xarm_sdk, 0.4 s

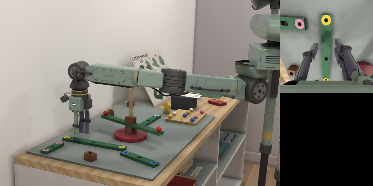R 898 131 58, 0 0 -100, -32 -95 0, 45. Base. Camera 542 1618 585, 8 -97 -24, -100 -9 2
arm.set_servo_cartesian([898.3, 131.2, 57.9, 179.7, 0.0, -18.5])
arm.set_gripper_position(320)
base.move(0.0, 0.0, 0.0)

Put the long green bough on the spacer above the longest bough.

arm.set_servo_cartesian([899.0, 132.0, 30.3, 180.2, 0.1, -18.5])
arm.set_gripper_position(143)
base.move(-0.1, 0.2, 0.0)
